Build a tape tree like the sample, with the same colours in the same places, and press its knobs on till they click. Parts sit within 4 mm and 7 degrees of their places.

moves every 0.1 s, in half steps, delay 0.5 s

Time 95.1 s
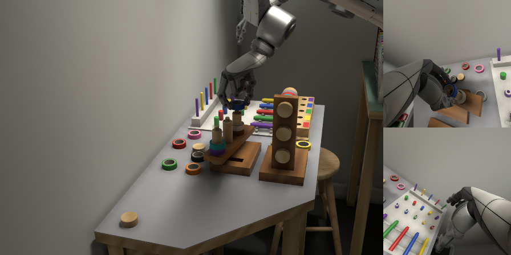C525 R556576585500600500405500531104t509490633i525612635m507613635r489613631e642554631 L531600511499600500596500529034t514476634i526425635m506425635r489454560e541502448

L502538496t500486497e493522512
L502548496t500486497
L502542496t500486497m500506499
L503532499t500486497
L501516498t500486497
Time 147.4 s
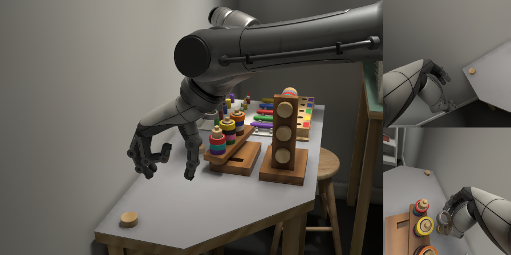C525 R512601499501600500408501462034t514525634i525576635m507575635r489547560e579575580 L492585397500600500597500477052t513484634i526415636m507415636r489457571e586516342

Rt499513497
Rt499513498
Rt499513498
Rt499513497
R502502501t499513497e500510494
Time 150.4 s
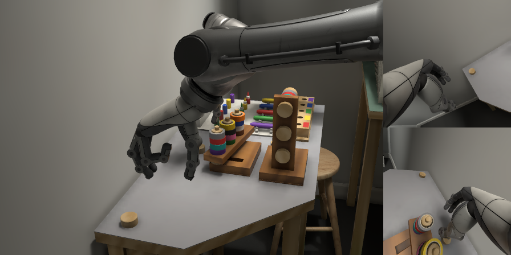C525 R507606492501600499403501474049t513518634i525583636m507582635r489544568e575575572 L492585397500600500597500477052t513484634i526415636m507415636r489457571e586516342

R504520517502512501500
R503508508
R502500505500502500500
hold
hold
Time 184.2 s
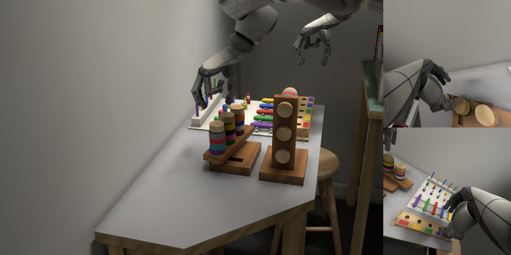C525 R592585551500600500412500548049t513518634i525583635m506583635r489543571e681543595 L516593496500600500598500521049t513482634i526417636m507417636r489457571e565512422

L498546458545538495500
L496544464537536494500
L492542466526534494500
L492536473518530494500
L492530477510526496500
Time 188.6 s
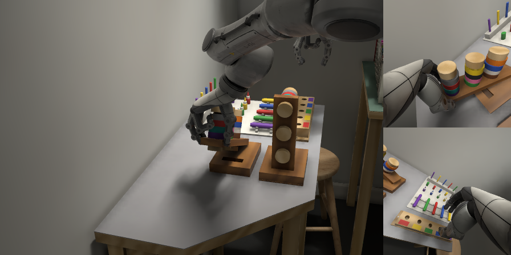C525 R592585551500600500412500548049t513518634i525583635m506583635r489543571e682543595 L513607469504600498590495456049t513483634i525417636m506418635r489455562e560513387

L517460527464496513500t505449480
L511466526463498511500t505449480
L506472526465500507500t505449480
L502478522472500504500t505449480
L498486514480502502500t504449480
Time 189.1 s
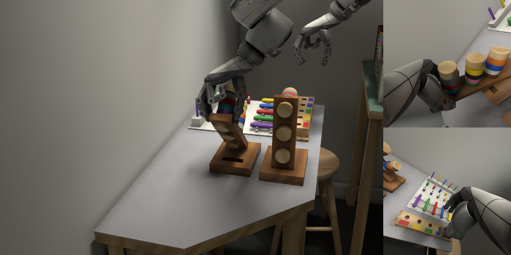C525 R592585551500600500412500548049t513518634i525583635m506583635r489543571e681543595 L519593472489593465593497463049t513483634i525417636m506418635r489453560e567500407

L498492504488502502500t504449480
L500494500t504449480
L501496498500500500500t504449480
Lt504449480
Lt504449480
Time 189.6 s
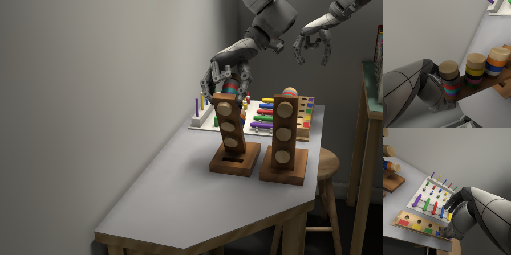C525 R592585551500600500412500548049t513518634i525583635m506583635r489543571e681543595 L521584478483577438594494466049t513483634i525417636m506418635r489453560e573499427

Lt504449480
Lt504449480
Lt504449480
L502496496t504449480
Lt503449480
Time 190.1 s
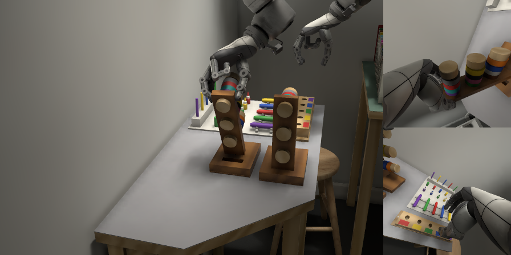C525 R592585551500600500412500548049t513518634i525583635m506583635r489543571e681543595 L521583479482573434594493466049t513483634i525417636m506418635r489453560e574500430

L502496496t503449480
L500496494t503449480
Lt503449480
Lt503449480
Lt503449480
Lt503449480
L503494499498500499500t503449480
L503492499493500497500t503449480
L500494494493502497500t502449480
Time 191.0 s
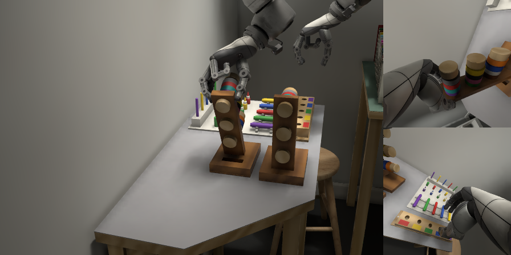C525 R592585551500600500412500548049t513518634i525583635m506583635r489543571e681543595 L521583479482573434594493466049t513483634i525417636m506418635r489453560e574500430

L496498483t502449480
L494498474t502449480
L493498471t502449480
L492498477500498500500t502449480
L491498485497498501500t502449480
L493496497493500501500t502449480
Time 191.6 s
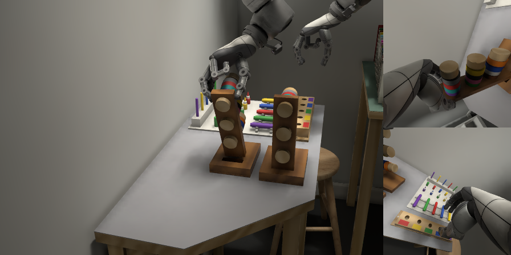C525 R592585551500600500412500548049t513518634i525583635m506583635r489543571e681543595 L520583478482571431593490465049t513483634i525417636m506418635r489453560e574500431

L497494507490500502500t502449480
L501494518488500504500t502449480
L506494522487500505500t502449480
L510496524487500505500t502449480i498527493
L510498522486500507500t501449480m500527490
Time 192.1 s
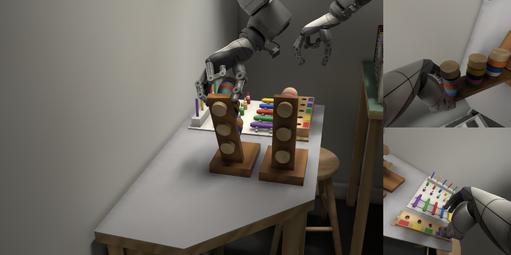C525 R592585551500600500412500548049t513518634i525583635m506583635r489543571e681543595 L518583473482570430594490466049t513483634i525417635m506418635r489453560e573500427

L513500521488500508500t501449480
L518500520488500508500t501449480
L520500519488500508500t501449480
L523502518489500511500t501449480
L524504516489500511500t501449480
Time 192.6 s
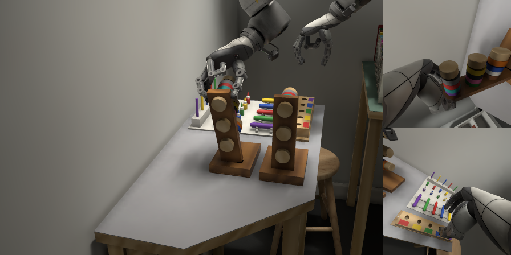C525 R592585551500600500412500548049t513518634i525583635m506583635r489543571e681543595 L518582479480560423594489468049t513483634i526418635m507418635r489453560e575503436

L524504514490500509500t501449480
L522504514491500507500t501449480e510528528
L520502510493500506500t502449480e502528520
L515502506494500504500t502449480e502524516
Lt502449480
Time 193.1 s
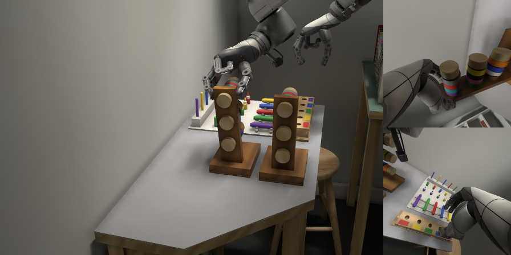C525 R592585551500600500412500548049t513518634i525583635m506583635r489543571e681543595 L522583484476550417595494469049t513483634i526418635m508418635r489453560e580507447

Lt502449480
Lt502449480
Lt502449480
L502498496t502449480
L502502496t502449480
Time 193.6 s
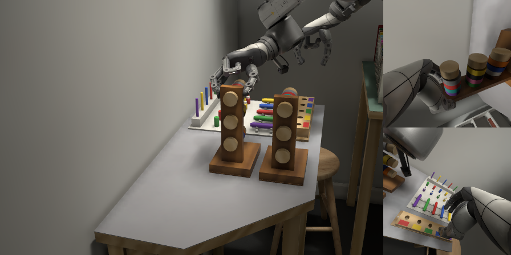C525 R592585551500600500412500548049t513518634i525583635m506583635r489543571e681543595 L526584487473543414595498469049t513483634i526417635m508418635r489453560e583511453

L502504496t502449480
L503506499t502449480
L503508499t502449480
L503510497t502449480
L502510496t502449480
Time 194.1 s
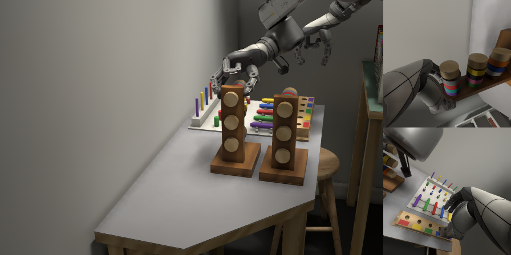C525 R592585551500600500412500548049t513518634i525583635m506583635r489543571e681543595 L526584487473542414595498469049t513483634i526418636m508418635r489453560e583512453

L502508496t502449480
L502508496t502449480
Lt502448480
L499498497t502448480
Lt502448480
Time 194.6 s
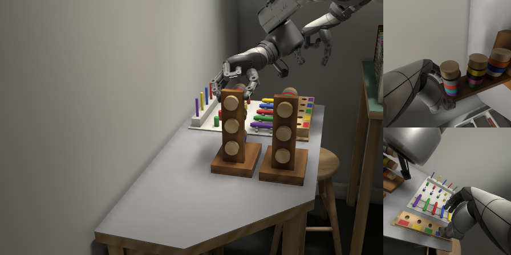C525 R592585551500600500412500548049t513518634i525583635m506583635r489543571e681543595 L527587488473542414595498469049t513483634i526418636m508418635r489453560e583514454

Lt502448480
Lt502448480
Lt502448480
Lt502448480
L502500496t502450482i497525494m498526491
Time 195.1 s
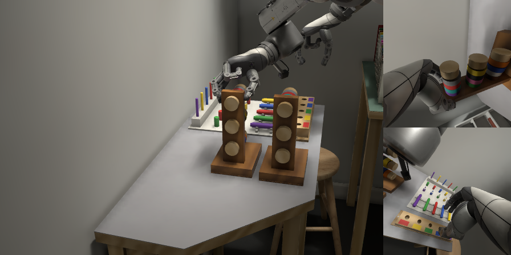C525 R593585551500600500412500548049t513518634i525583635m506583635r489543571e681543595 L527587488473542413595498469049t513483634i526418635m508418635r489453560e583514454

Lt500474495i499512498m499513497
Lt500500499i501500500m500501500
L502498496t500501500i500499500m501500500
L502496496m500499500
L502494496t500499500i500499500m500499500
L502494496t500499500i500498500m500498500
L502484496t500503500i500495500m500495500r500501501
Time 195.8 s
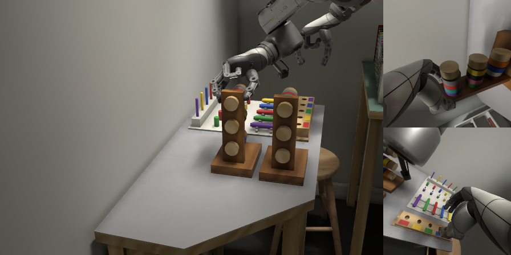C525 R592585551500600500412500548049t513518634i525583635m506583635r489543571e681543595 L527587488473542413595497469050t513484634i526418636m508418635r489453560e583514454

L502468496t499506500i500492500m499492500r500502505
L501466487505500498500t499508500i500491500m499490500r500503507
L498480473515498495500t499505500i499492500m499491500r500502507
L495494459527498492500t500501500i499496500m500496500r500501506
L496504453537496489500i499500500
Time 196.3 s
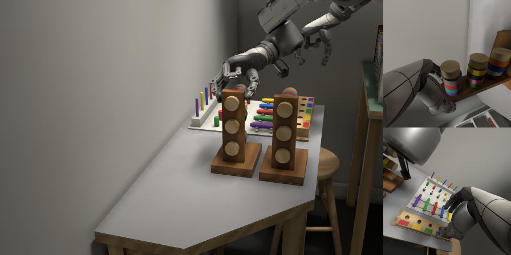C525 R592585551500600500412500548049t513518634i525583635m506583635r489543571e681543595 L527587488473542414595497469055t512487634i526416636m508416635r489453560e583513454

L497504460542496487500i500501500m500501500
L501500472542498487500r500500501
L501496481540498488500
L500494485538498487500
L499494487538498487500m500501500
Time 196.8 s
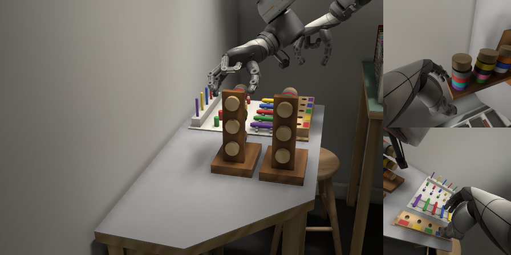C525 R593585551500600500412500548049t513518634i525583635m506583635r489543571e681543595 L526582484475551418595497469074t511494634i525404636m507404635r489456569e580506446

L500496485540500486500
L501498483545500486500
L501500481552498485500
L503500477557498483500
L501500477560500481500
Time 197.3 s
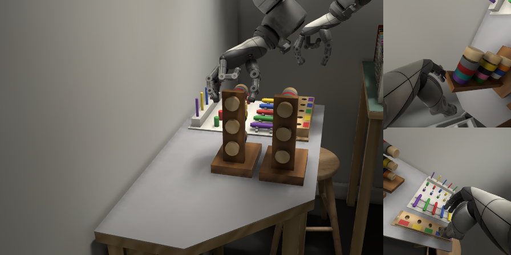C525 R593585551500600500412500548049t513518634i525583635m506583635r489543571e681543595 L526584478483579441595498470073t511493634i525405636m507404635r489456571e572499425

L499500476560500480500
L499502476562500480500e492542378
L502506475562500480500
L503508473560500481500
L503508473550500484500
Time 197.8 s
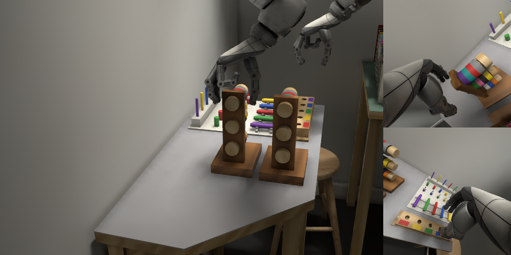C525 R592585551500600500412500548049t513518634i525583635m506583635r489543571e682543595 L527584476495598479595499470072t511493634i525405636m507405635r489456571e566499399

L503506477535500489500
L504506484520500493500
L504504491
L504502495503500499500
hold
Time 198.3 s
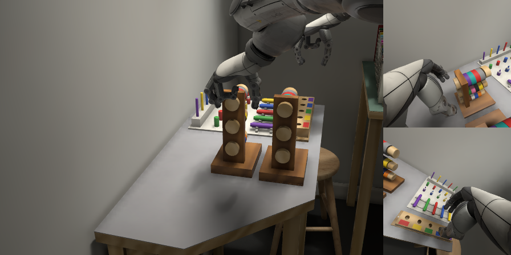C525 R592585551500600500412500548049t513518634i525583635m506583635r489543571e682543595 L528585473511594532595499469072t511493634i525405636m507405635r489456571e565510368

hold
hold
hold
hold
L504500502
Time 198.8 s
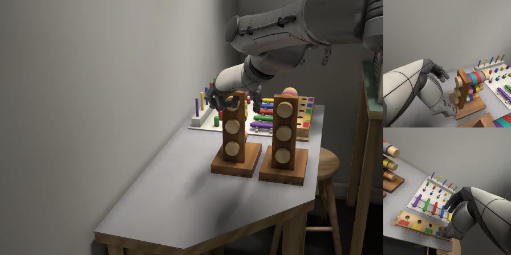C525 R592585551500600500412500548049t513518634i525583635m506583635r489543571e682543595 L528586470516587547595500469072t511493634i525405636m507405635r489456571e567515358

hold
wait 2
L502498501t500498500i500501500m500502500
Lt501494500i500505500m500506500
L503500503t501491500i500508500m500509500
L503502503t502490500i500510500m500510500
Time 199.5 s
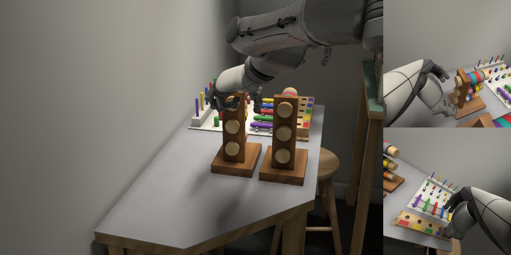C525 R592585551500600500412500548049t513518634i525583635m506583635r489543571e681543595 L528587470516587547595499469072t511493634i525405636m507405635r489456571e567515358

L505502504t502489500i500510500m500510500
L505502504t502490500i500510500m500510500
L504502506t501491500i500506500m500505500
L503504508t500498500i500506500m500505500
L504504510t500498500i500505500
L508506512t500497499i500503499m500503499
L508506512t502481496i499510498m499509497r500500498
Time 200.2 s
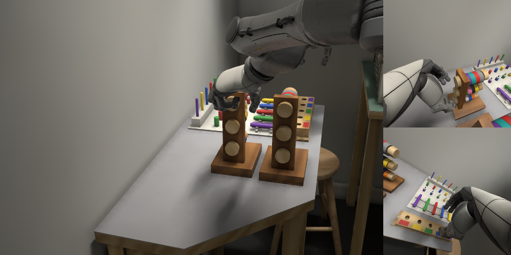C525 R592585551500600500412500548049t513518634i525583635m506583635r489543571e681543595 L528587471516587547595499469048t513481634i525416636m507418635r489456571e566516359

L507504509t500499500i501500500m500501500r500500501
L504500506t500495500i500503500m500503500r500500499
L504500502t498508502i501495501m500496502r500500501
L501502492i501494501m500497501
L498508484i501493501
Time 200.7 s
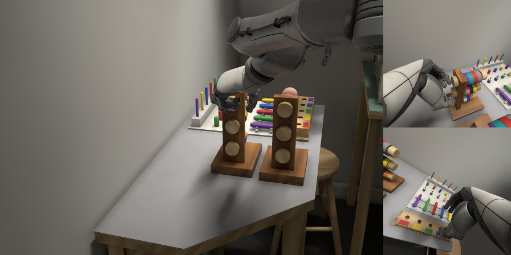C525 R592585551500600500412500548049t513518634i525583635m506583635r489543571e681543595 L529589473516587547595499469031t515474634i525426635m507426635r489456571e565516362

L495528481
L497550481i500501500e493522501
L499562491e487530510
L503558503e484532517
L506540511501500503500e486524524
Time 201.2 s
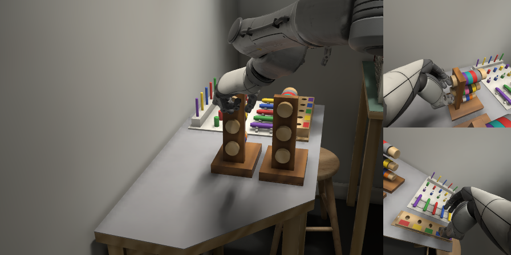C525 R592585551500600500412500548049t513518634i525583635m506583635r489543571e681543595 L529590474516587548595500469026t515470634i525428635m507427635r489456571e565517362

L507520514e490514520
L508506512
L505504509500500500500
hold
hold
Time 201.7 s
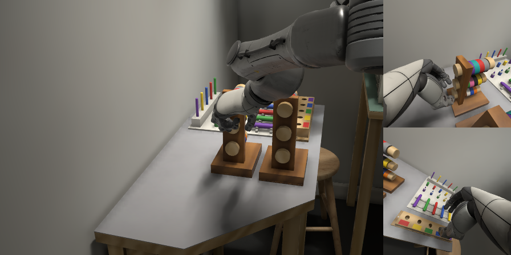C525 R592585551500600500412500548049t513518634i525583635m506583635r489543571e682543595 L528600471516587548595499469030t515472634i526426635m507426635r489456571e563522362

L502502494
L500508485
L498528480
L497548481
L499562491
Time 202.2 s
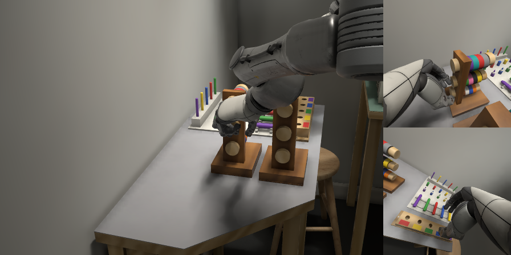C525 R592585550500600500412500548049t513518634i525583635m506583635r489543571e681543595 L529605474515586548595500469029t515472634i525427635m507426635r489456571e561524365

L503560503
L506540511
L508520512
L508506512
L507504509
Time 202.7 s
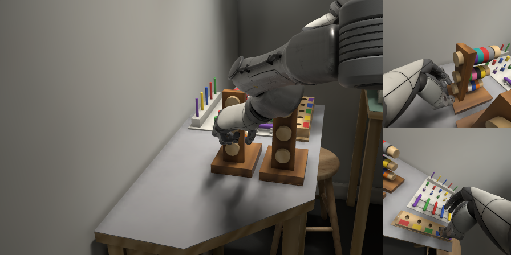C525 R593585551500600500412500548049t513518634i525583635m506583635r489543571e682543595 L528610471515586548595500469030t515472634i526426635m507426635r489456571e561528363

hold
hold
L502502496
L499504487
L499502487
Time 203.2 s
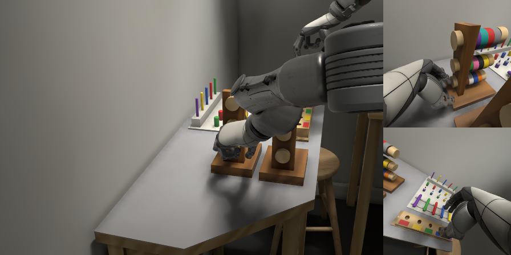C525 R592585551500600500412500548049t513518634i525583635m506583635r489543571e681543595 L529620473515586548595500469030t515472634i525427635m507426635r489456571e559535366

hold
hold
hold
L497486486t500502500i500498500m500498500
L493470471497500501500t499505500i500495500m500495500e509464489
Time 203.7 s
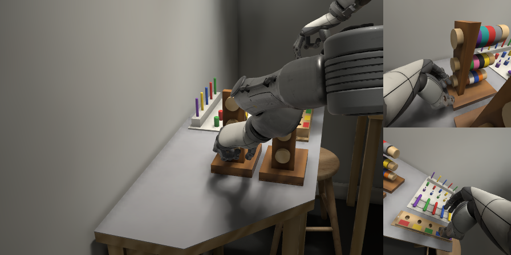C525 R592585551500600500412500548049t513518634i525583635m506583635r489543571e682543595 L529621472515586548595500469030t515472634i526427635m507426635r489456571e559536365

L486446451490500502500t499508500i500492500m500492500
L481428436485500505500t499508500i500492500m500492500
L480416429475500507500
L479412424468500510500
L479410426458500513500
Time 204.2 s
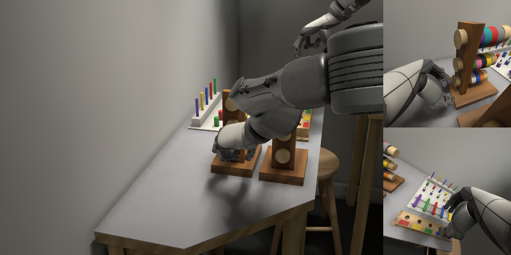C525 R592585551500600500412500548049t513518634i525583635m506583635r489543571e682543595 L528619470515587548595500469032t515473634i526425635m507425635r489456571e560535364

L479412426453500515500
L479416431458502513500
L480422433466502510500
L484440446478500506500e520470489
L490460461488500504500
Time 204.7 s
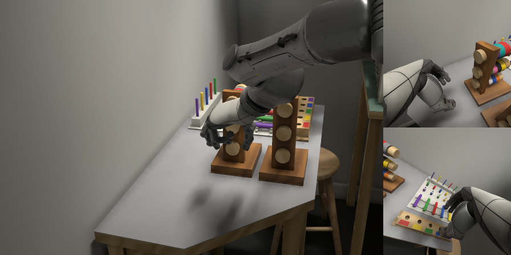C525 R592585551500600500412500548049t513518634i525583635m506583635r489543571e682543595 L522601452509595530595501469049t513482634i526416635m507416636r489456571e567517356

L495478481
hold
hold
hold
hold
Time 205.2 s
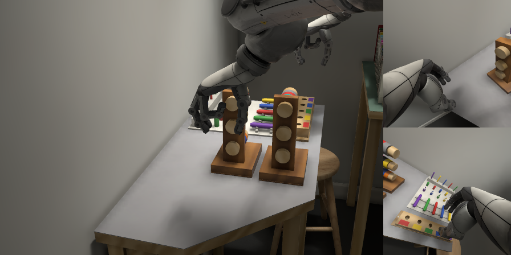C525 R592585551500600500412500548049t513518634i525583635m506583635r489543571e681543595 L517584436500600503595500469050t513482634i526416635m507416636r489456571e575505351

hold
hold
hold
hold
hold
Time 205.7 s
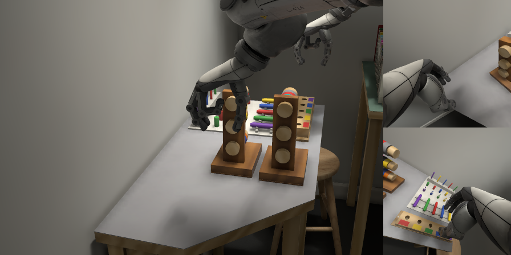C525 R592585551500600500412500548049t513518634i525583635m506583635r489543571e681543595 L516581434500600500595500469050t513482634i526416635m507416636r489456571e576504350

hold
hold
hold
hold
hold
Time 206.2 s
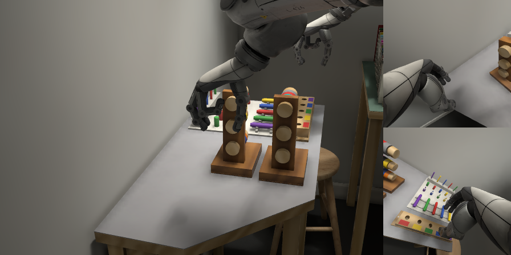C525 R592585551500600500412500548049t513518634i525583635m506583635r489543571e681543595 L516581434500600500595500469050t513482634i526416635m507416636r489456571e576504350

done
